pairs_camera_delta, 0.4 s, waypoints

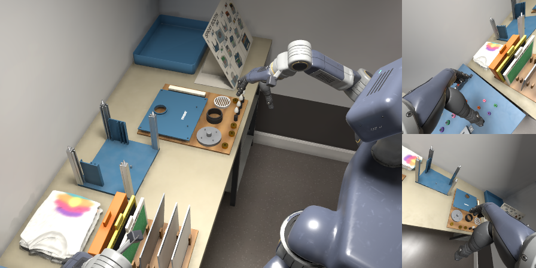R 174 -112 1374, 0 69 72, -81 -42 41, 96, tips 15 -12 123, 21 106 124, 4 106 125, -13 107 122, -28 104 102. L -258 348 1008, 0 69 72, 81 42 -40, 96, tips 15 12 123, 21 -106 124, 4 -106 125, -13 -107 122, -28 -104 102. Base. Camera 2055, 0 -69 -72

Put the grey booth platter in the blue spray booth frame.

R: position x=+1 y=+0 z=-1 | L: position x=+1 y=+0 z=-1 | base forward=+10 left=-1 turn_left=+0.5
